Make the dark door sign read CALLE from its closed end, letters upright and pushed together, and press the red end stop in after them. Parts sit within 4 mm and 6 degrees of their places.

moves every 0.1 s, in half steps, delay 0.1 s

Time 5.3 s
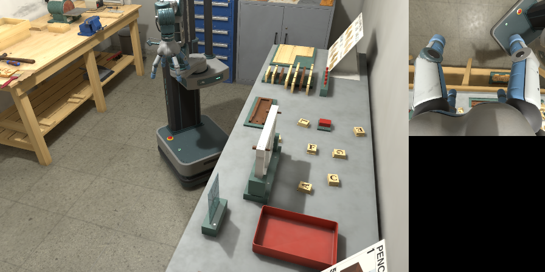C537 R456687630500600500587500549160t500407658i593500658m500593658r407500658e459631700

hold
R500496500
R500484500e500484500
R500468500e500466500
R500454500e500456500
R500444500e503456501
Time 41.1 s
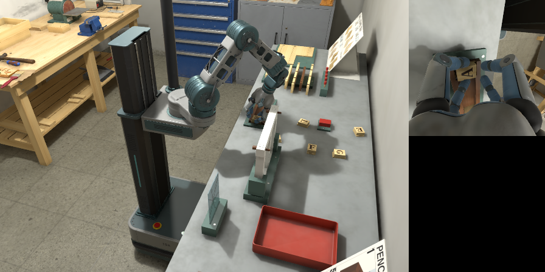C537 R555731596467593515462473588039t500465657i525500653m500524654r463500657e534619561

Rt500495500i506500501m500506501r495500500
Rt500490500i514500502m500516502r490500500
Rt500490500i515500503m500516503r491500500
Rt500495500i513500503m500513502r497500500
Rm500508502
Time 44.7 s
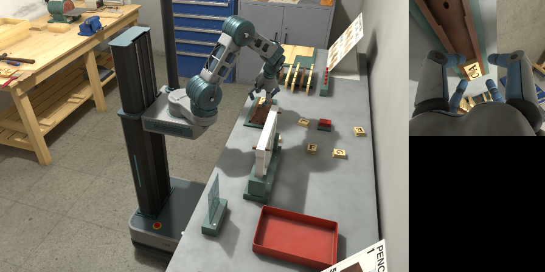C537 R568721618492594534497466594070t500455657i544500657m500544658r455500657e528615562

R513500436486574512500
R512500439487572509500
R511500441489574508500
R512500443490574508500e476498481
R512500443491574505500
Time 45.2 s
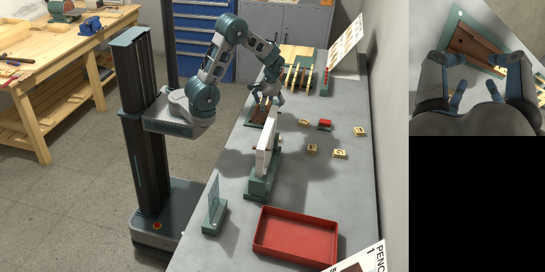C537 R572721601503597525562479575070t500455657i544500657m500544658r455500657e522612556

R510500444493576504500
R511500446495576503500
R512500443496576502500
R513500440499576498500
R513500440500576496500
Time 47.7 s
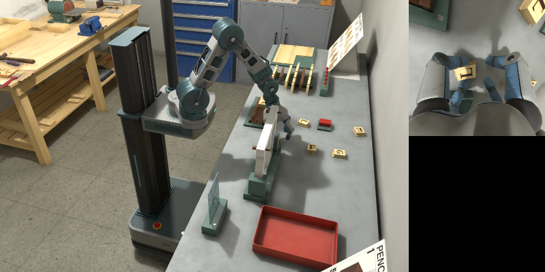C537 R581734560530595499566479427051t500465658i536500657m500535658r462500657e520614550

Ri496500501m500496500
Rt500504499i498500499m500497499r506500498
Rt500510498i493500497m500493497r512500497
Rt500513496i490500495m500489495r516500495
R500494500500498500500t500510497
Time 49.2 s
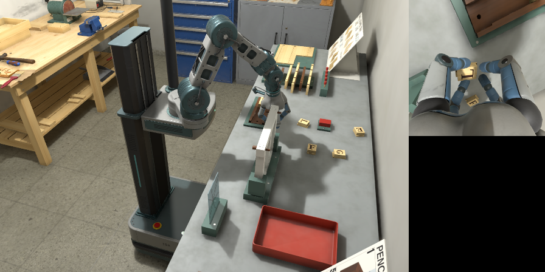C537 R575722574514597519597483517031t500468657i521500653m500518653r462500658e516611547

R486498537496426502500
R485500535496426502500
R483500535496428502500
R481500536496428500500
R478500535497426499500e511508519
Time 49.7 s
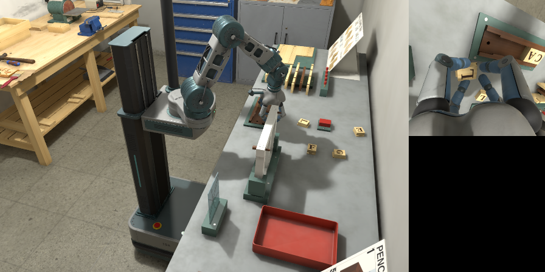C537 R571722584498598520564486575031t500468657i521500653m500518653r462500658e522612552

R475500534497426499500r515501495e506510519
R472500532496426497500r515501495
R467500532496426497500r515501495
R458502528496426497500r515502495
R453506523496428497500r515502495
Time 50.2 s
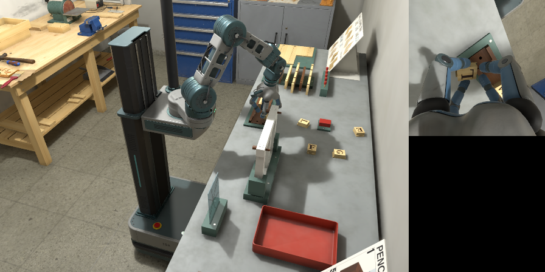C537 R564722592489599513507488599031t500468657i521500653m500518653r462500658e522613556

R455516518498438496500r515502495
R463528516499450498500r515502495
R480522509499470498500r515502495
Rr515502495
Rr516502495
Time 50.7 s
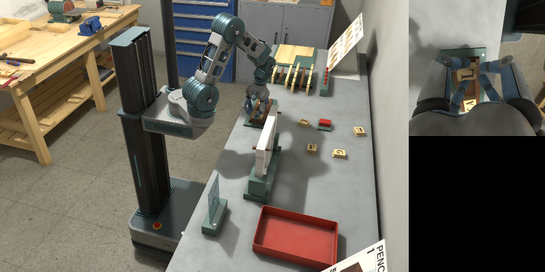C537 R554727596487599505457490590031t500468657i521500653m500518653r462500658e521613562

R499498498r516502495
R499500498500500500500r515502495
R502508495502492499500r515502495
R503516489504486495500r516502495
R502518492r516503495
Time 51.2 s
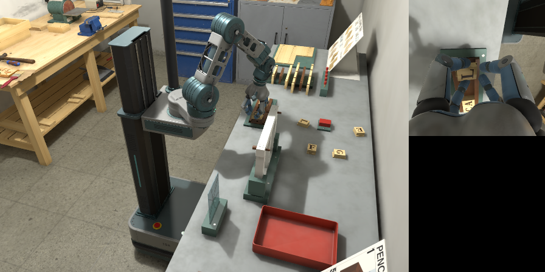C537 R554728596487599505453490588031t500468657i521500653m500518653r462500658e521613561

R499514498502496499500r516503495
R498510501502498504500r516503495
R500504500503500510500r516503495
R504504498505502513500r516503495
R504506500506500515500r516503495
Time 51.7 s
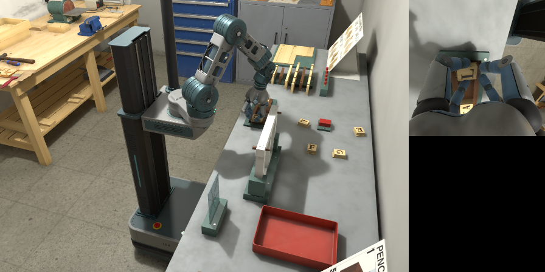C537 R554731595484598507451486586031t500468657i521500653m500518653r462500658e525615561

R504508500506500515500r516503495
R505508497504500511500r516503495
R504504498504500507500t500508497m500501500r516503495
Rr516503495
R499502498500500500500r516503495
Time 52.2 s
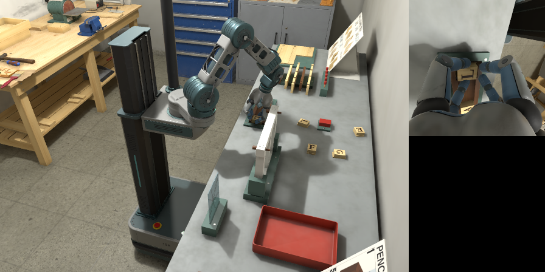C537 R555732595474596511453477585031t500468657i521500653m500518653r462500658e530618561

Rt500507498r516503495
Rr516503495
Rt500505498r512503496
R500500500t500502499r504501499
Rt500499500i501500500m500501500r499500500
Rt500497500i503500500m500503500r497500500
Rt500495500i506500501m500506501r495500500
Rt500487500i518500503m500519503r488500500
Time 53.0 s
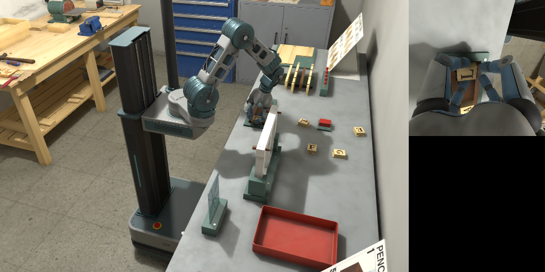C537 R555732595474596511453478585036t500466657i522500653m500521653r459500658e530617561

Rt500488500i519500504m500520504
Rt500493500i516500503m500517503r497500500
Rt500499500i509500502m500510502r504500500
Ri505500501
hold
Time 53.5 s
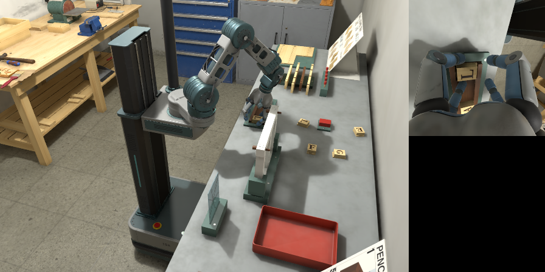C537 R555732595474596511453478585069t500454657i542500657m500542657r453500658e530617561

R497498499508502498500m500502500
R495494498516504496500
R492490498523506492500
R492490498529506491500
R490490499529506491500
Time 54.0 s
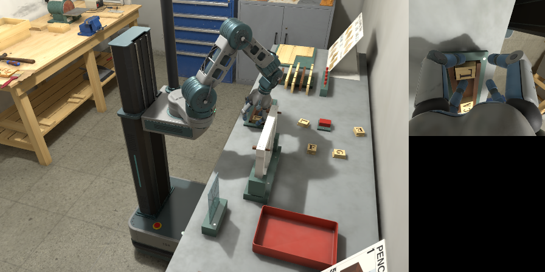C537 R554731595479595524454469583071t500455657i544500657m500545657r455500658e526616554

R493490499527506492500
R501494515518504495500
R511498533
R520500553
R523500567
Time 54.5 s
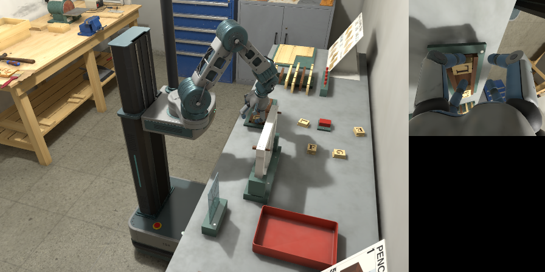C537 R554729600484591539455458579071t500455657i544500657m500545657r455500658e526616553

R524500573
R526500572e523514538
R523500563
R517500552
R513500541
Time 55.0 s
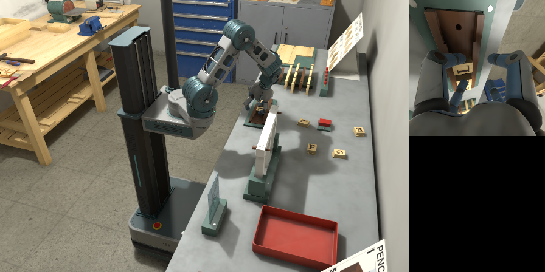C537 R560729617484591539455458579071t500455657i544500657m500545657r455500658e531619562

R510500526
R504500511
hold
hold
R514470492498502501500
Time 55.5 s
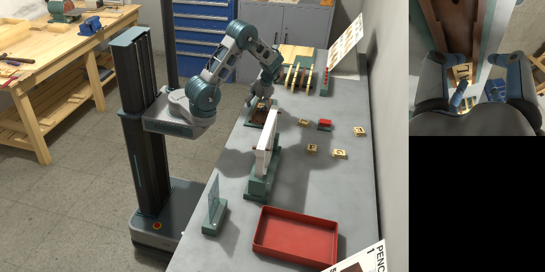C537 R562729623484591539455458579071t500455657i544500657m500545657r455500658e534620566

R532446480495504503500
R562456459490508508500
R586480444487512509500
R600496438483516511500
R600500438482516512500
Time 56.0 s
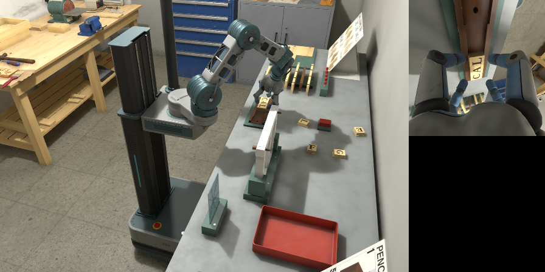C537 R577721613482593533464462585071t500455657i544500657m500545657r455500658e541621562

R600500436479518512500
R600502436478518510500
R596508438482516508500
R586516446485512506500
R561530462489510504500
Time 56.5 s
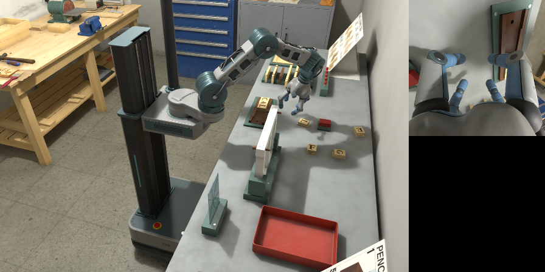C537 R601721598477595521479474594071t500455657i544500657m500545657r455500658e556629562

R534540479492506502500
R515530490
hold
hold
hold
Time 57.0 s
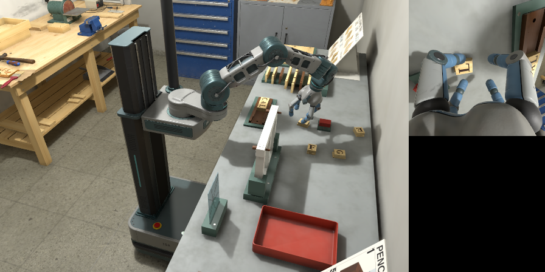C537 R610728592476596517484479596071t500455657i544500657m500545657r455500658e564637563

R502512504
R502524504
R502528504
R500524500t500505500i494500500m500495500r507500499e503520496
R500516500t500512500i488500500m500489500r513500499e503518496
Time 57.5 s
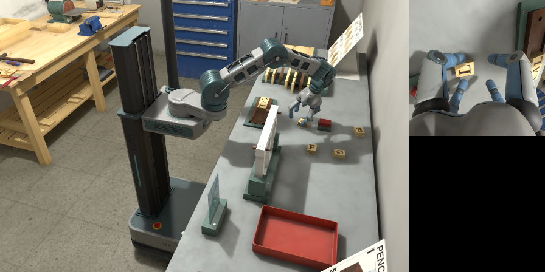C537 R610733592476596517484479597071t500455657i544500657m500545657r455500658e565640563

R499512498i488500500m500489500r513500500e502508499
Rt500512500i489500500m500489500r511500500
Rt500498500i495500500m500496500r498500500
Ri496500500m500496500
Rt500505499i498500499r507500498
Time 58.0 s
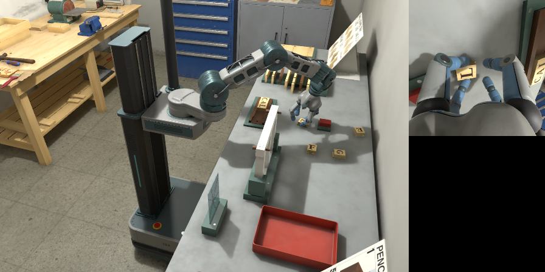C537 R610734592476596517484479597049t500463658i530500658m500532657r463500658e565641563

Rt500510498i493500497m500494498r513500497
Rt500512497i489500495m500490496r517500495
R500494500m500490496r517500495
R494464501t500510497
R479436503497496499500m500498499
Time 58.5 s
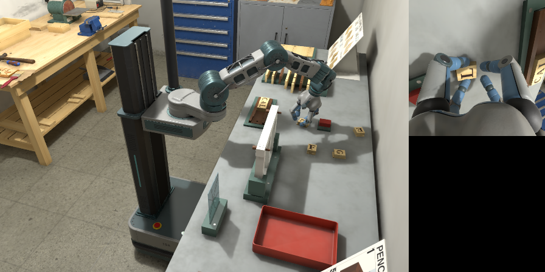C537 R610734592476596517484479597037t500466658i520500653m500522654r465500658e564639563

R441438505495490496500i499500500
R405458506496486493500
R385478506496484493500
R381492508496484493500
R380500511496482493500
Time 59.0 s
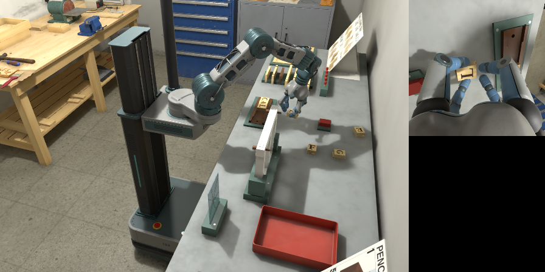C537 R589722594480597511473484595036t500466658i518500653m500521653r465500658e542623561

R380500509495482491500
R383500507494484494500
R392504507495486496500
R419518506498490496500
R447526504499494498500
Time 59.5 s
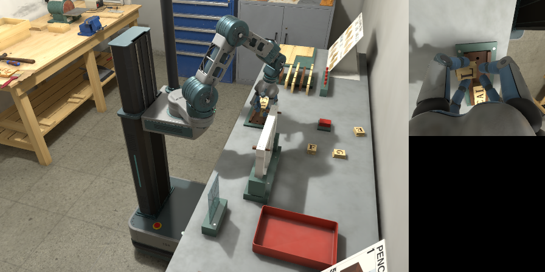C537 R559723596486599505458490590036t500466658i518500653m500521653r465500658e521613561

R476520502
hold
hold
hold
R500506500502498499500
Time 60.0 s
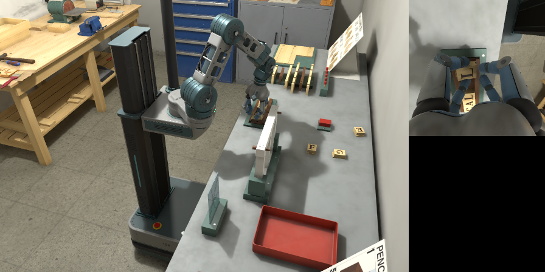C537 R554727596487599505457490590036t500466658i518500653m500521653r465500658e520613561

R502512499503496496500
R501516497
R499516498500498500500
R500510500503500505500
R501504502503500510500
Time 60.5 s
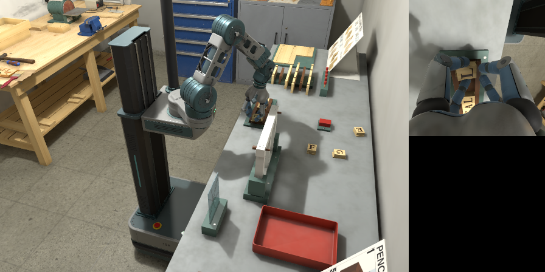C537 R554730596486599506455488589036t500466658i518500653m500521653r465500658e522615562

R504504500505500513500
R505506497506500515500
R505506497506500515500
R504506498504500511500
hold
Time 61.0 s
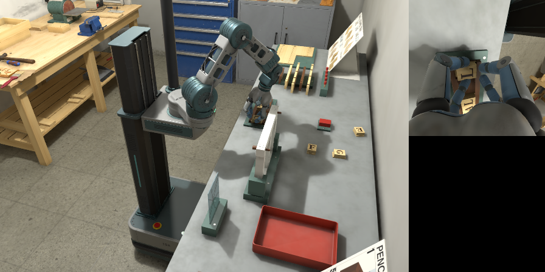C537 R555732596474596510457479588036t500466658i518500653m500521653r465500658e529618561

R502502499501500502500
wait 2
Rt500507498r512500496
Rt500502499r504500499
Rt500499500i501500500m500501500r499500500
Rt500497500i503500500m500503500r497500500
R500500500t500495500i506500501m500506501r495500500
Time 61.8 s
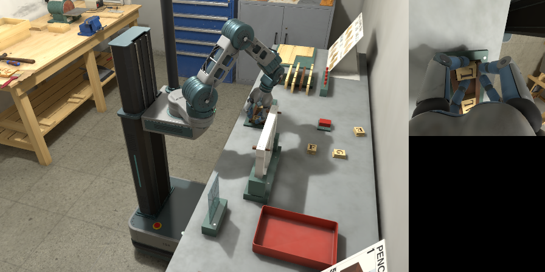C537 R555732596474596511457478588038t500464658i519500653m500521653r463500658e530618561

Rt500488500i520500503m500518503r489500499
Rt500489500i521500504m500519504r490500499
Rt500496500i518500503m500516503r496500499
Ri510500502
Ri505500501m500505501r502500500
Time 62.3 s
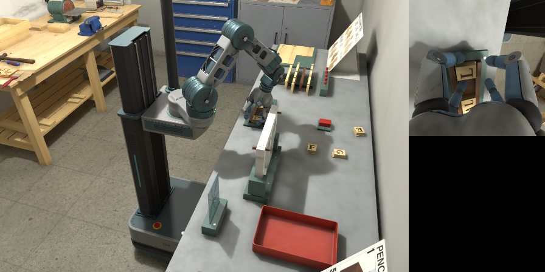C537 R555732596474596511457478588069t500453658i541500657m500541657r453500658e530618561

Ri503500500
R497498499508500498500i502500500
R494494497518502495500m500501500
R493492495525502491500e468494458
R490490494530502488500
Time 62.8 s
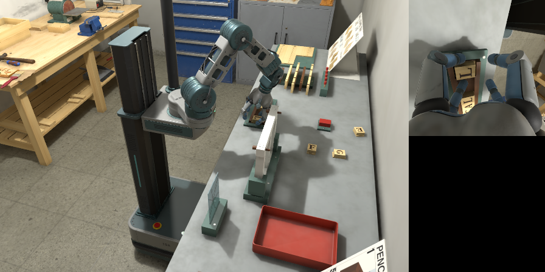C537 R554731595477595521457471585071t500454658i544500657m500545658r455500658e526618556

R491490496530502488500
R492490498528502489500
R501496513518502495500
R510498531
R519502551
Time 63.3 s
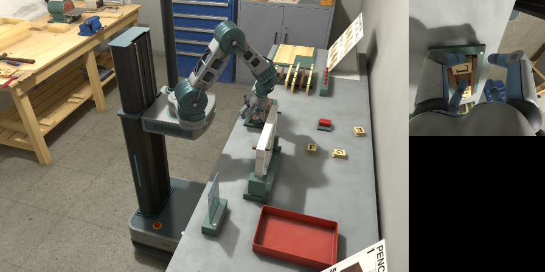C537 R553729597485591539456458579071t500454658i544500657m500545658r455500658e522617550

R523500563
R520500562
R517500552
R514500538
R509500525502500499500
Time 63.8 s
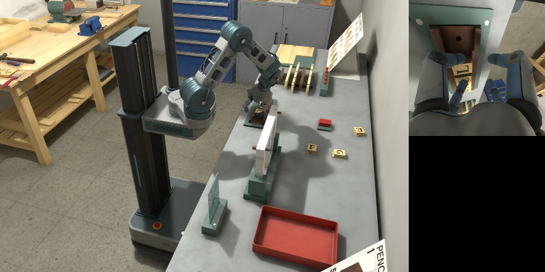C537 R558729612484591539456458579071t500454658i544500657m500545658r455500658e528619558

R505500513
hold
Rt500501499
hold
R502494499500502500500t500496499i506500500m500506500r495500500
R515466494496510500500t500494500
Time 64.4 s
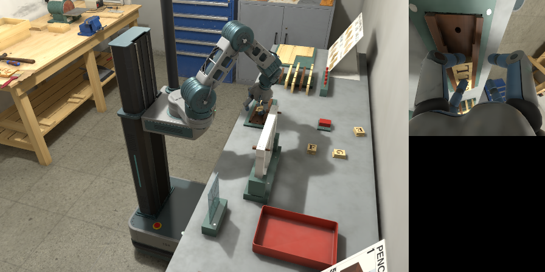C537 R559729614484591539456458579071t500454657i544500657m500545658r455500658e530620560

R535440485494522501500
R571450472489542501500t500498500
R601476460486558503500
R611494457486568503500
R607500457488574500500
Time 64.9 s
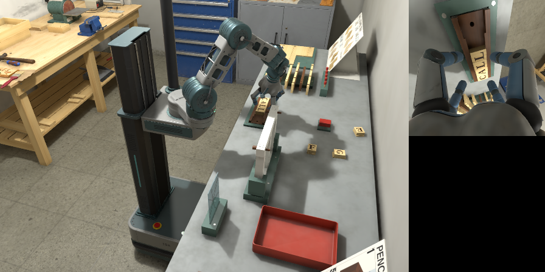C537 R577719607496594535488465593082t500449657i550500657m500550658r450500658e530617557

R598500462492576498500e516512500
R593500465495576496500
R588500465499574494500
R586502466501574493500
R586502466504576491500
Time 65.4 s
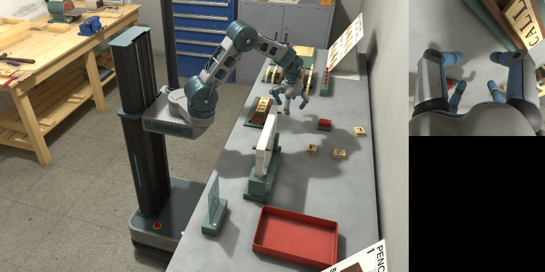C537 R601719598517595526545469584082t500449657i550500657m500550658r450500658e534619557

R585500467508576489500
R583500468511574487500
R584502470515572485500
R585502467518572483500
R586502466522570481500
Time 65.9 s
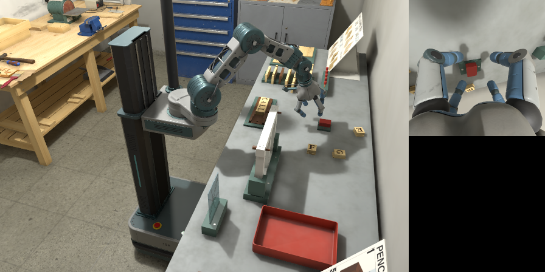C537 R627719588541590513586457527082t500449657i550500657m500550658r450500658e542623561

R588502465525568479500e528532505
R593502465529568477500
R598502462532566475500
R604502461534562475500
R609504458533556477500
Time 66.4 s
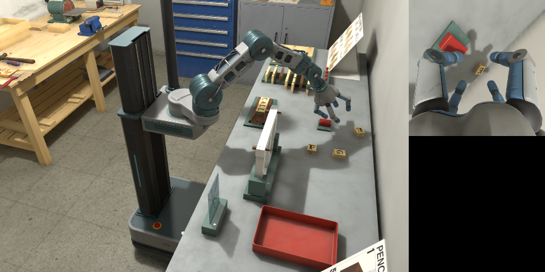C537 R653719578562579503573444460082t500449657i550500657m500550658r450500658e553633562

R607506457531548478500
R585520467524534482500
R555532479516522487500
R526522490509510491500
hold
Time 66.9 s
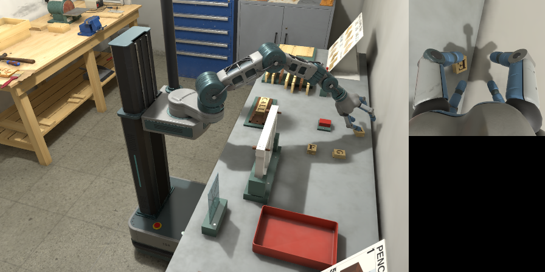C537 R675724570572569496545449427082t500449657i550500657m500550658r450500658e565645563

R499502498499500498500
R498502501
hold
R498502501
R501514502500498500500
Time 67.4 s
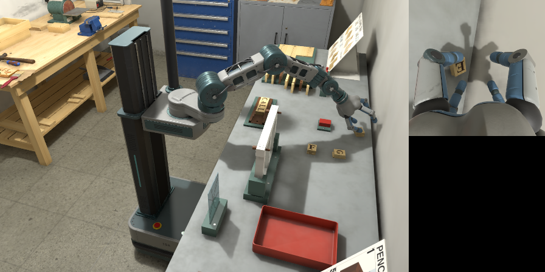C537 R675724569573568496544448427082t500449657i550500657m500550658r450500658e564646563

R502526504
R502528504
R499522503t500505500i494500500m500494500r506500500
R498516501t500511500i488500500m500488500r512500500
R500510500t500512500i488500500m500488500r512500500
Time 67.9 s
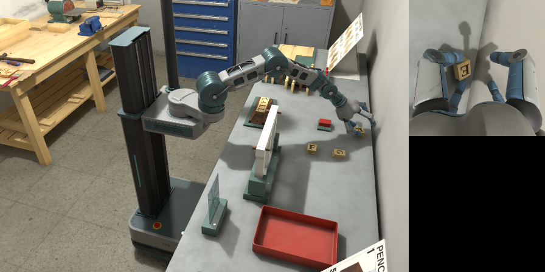C537 R675730570573568497545448427077t500452657i548500657m500548658r453500658e566649564

R500506500t500511500i489500500m500488500r511500500
Rt500500499i499500500m500498499r503500499
Rt500502498i497500498m500496498r507500497
Rt500505498i494500497m500493497r512500496
Rm500493497
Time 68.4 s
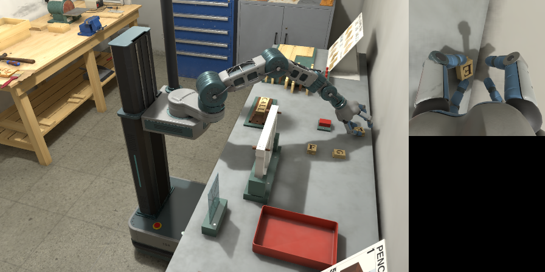C537 R675731570573568497545448427060t500458657i538500657m500537657r459500658e566649564

Rt500509499i493500498m500493498r513500497
R498494501500498500500
R489462506500494500500
R475430512497488499500e465454485
R439432527497480499500
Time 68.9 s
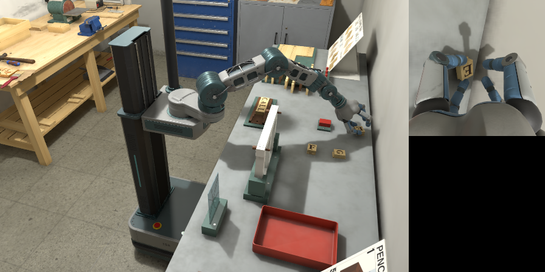C537 R674726571573568499547448429050t500459657i529500654m500528654r460500658e562644562

R405456543498474501500
R389478552496466500500
R382494551496462500500
R377500542496458500500
R375500534496456500500
